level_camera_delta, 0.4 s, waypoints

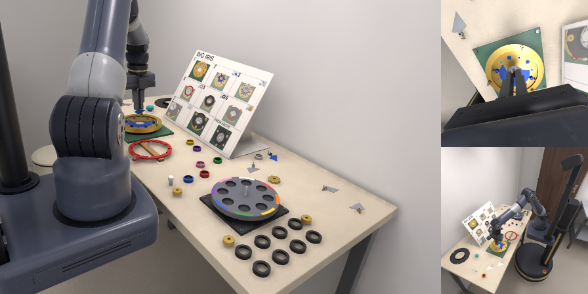R -260 387 1094, 1 100 0, 78 -1 63, 8. Base. Camera 468, 4 43 90, 100 -9 0

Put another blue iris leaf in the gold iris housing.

R479522517500500500492 B500500500
